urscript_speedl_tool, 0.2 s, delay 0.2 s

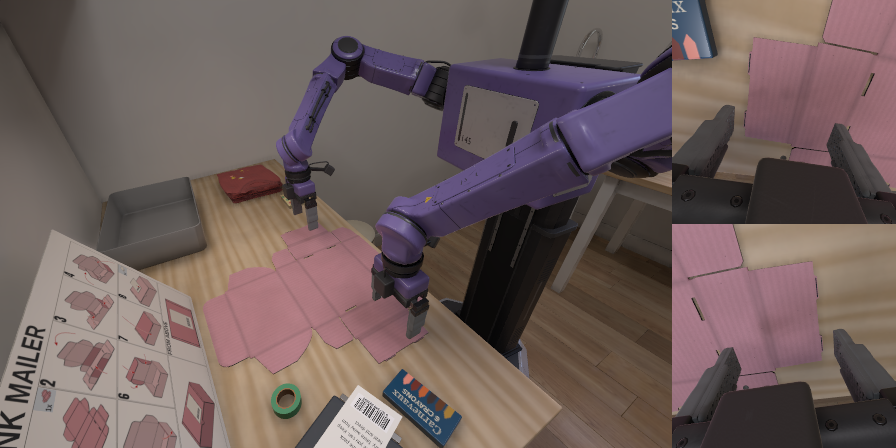R -113 487 747, 3 100 -3, -51 4 86, 94. L 94 486 398, -1 100 3, -51 -3 86, 94. Base. Camera 550, -3 57 82, 100 5 0

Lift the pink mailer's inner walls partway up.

speedl(in_tool([-0.004, -0.006, 0.047, 0.00, 0.00, 0.00]), a=5) # right
rq_move(0) # right
speedl(in_tool([0.002, 0.011, 0.046, 0.00, 0.00, 0.00]), a=5) # left
rq_move(0) # left
set_base([0.000, 0.000, 0.00])
